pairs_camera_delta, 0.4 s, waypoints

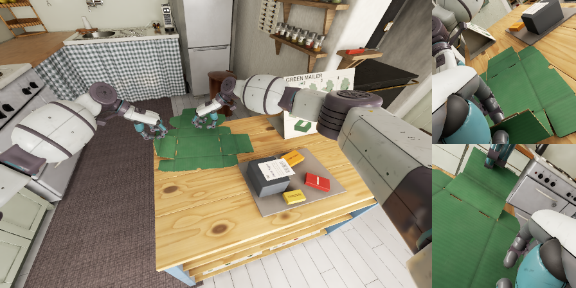R -63 -87 857, -11 71 70, -99 -5 -11, 8, tips 25 38 133, 26 79 135, 9 54 93. L -263 -26 718, 11 68 72, -97 22 -6, 0, tips 23 -45 133, 28 -66 135, 9 -56 79. Base. Head -13 45. Camera 572, 0 -70 -71

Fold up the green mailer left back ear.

R: position x=+0 y=+5 z=-1 rotation rx=+0.0 ry=+0.7 rz=+0.7 grip=+1 thumb thumb_x=+0 thumb_y=+0 thumb_z=+1 index index_x=-1 index_y=+0 index_z=+0 middle middle_x=+0 middle_y=+0 middle_z=+1 | L: position x=-13 y=-71 z=-1 rotation rx=+1.2 ry=+5.4 rz=-1.8 grip=+15 thumb thumb_x=+1 thumb_y=+13 thumb_z=+1 index index_x=-3 index_y=-15 index_z=+0 middle middle_x=+0 middle_y=+0 middle_z=+7 | base forward=+0 left=+0 turn_left=+0.0
